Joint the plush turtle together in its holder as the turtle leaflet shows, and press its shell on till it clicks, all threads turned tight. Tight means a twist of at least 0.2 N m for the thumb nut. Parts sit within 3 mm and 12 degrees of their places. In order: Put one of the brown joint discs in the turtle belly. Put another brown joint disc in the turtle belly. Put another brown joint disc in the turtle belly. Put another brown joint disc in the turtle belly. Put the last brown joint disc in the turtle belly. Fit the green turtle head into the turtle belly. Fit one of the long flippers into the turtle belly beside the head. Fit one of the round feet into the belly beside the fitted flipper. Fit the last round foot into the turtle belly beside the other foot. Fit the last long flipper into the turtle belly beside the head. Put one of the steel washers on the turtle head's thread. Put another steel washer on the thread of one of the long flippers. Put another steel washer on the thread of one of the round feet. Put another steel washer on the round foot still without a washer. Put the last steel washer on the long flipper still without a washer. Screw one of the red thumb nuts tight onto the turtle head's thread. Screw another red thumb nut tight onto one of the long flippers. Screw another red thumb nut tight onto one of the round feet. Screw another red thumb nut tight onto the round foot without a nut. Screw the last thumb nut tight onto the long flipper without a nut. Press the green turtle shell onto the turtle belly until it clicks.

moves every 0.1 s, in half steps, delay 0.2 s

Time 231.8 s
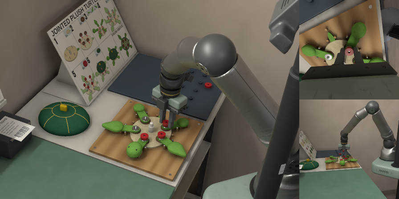C537 R538768572500600500560500420026e552657500

R500500500500602500510
R500500500500562500507
R500500500499520498500
hold
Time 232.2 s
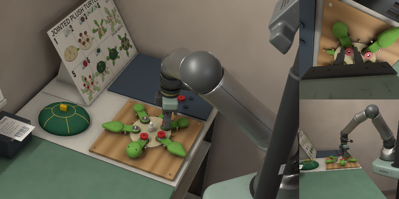C537 R538768572500600500486500401033e546663494

R500500500500492500500
R502500499500454500500
R502500499500412500500e526470520
R500500500500394500500
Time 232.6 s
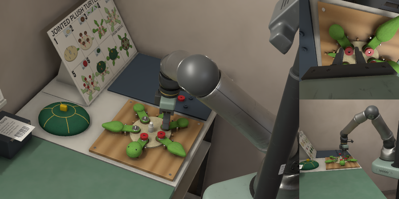C537 R537768572500600500492500400033e547662495

R500500500500390500500
R500500500500390500500e534470530
R500500500500392500500
R500500500500392500500
